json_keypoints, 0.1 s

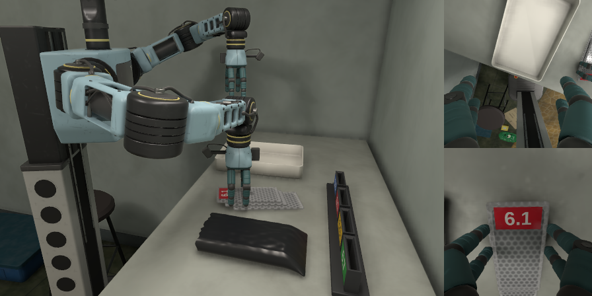R 416 -192 28, 0 0 -100, 9 100 0, 76, tips 19 -45 131, 19 46 131, -19 47 131, -19 -45 131. L 444 100 244, 0 0 -100, 0 -100 0, 112, tips 19 66 131, 19 -66 131, -19 -66 131, -19 66 131. Base. Camera 312 -908 412, 8 94 -34, 100 -9 0
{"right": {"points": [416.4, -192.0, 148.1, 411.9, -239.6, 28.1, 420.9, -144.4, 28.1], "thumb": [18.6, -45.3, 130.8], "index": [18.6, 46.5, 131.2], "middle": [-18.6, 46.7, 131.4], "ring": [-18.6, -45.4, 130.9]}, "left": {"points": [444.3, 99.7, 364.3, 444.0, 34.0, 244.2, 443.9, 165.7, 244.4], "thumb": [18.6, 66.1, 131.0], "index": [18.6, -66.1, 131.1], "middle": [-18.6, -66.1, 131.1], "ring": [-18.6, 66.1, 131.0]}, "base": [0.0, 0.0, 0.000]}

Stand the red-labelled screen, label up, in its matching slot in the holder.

{"right": {"points": [416.5, -191.3, 151.5, 412.8, -231.4, 31.5, 420.3, -151.0, 31.5], "thumb": [18.6, -39.5, 130.9], "index": [18.6, 36.0, 130.8], "middle": [-18.6, 38.5, 131.5], "ring": [-18.6, -36.8, 131.0]}, "left": {"points": [444.2, 99.6, 364.3, 444.1, 33.8, 244.2, 444.0, 165.5, 244.3]}}
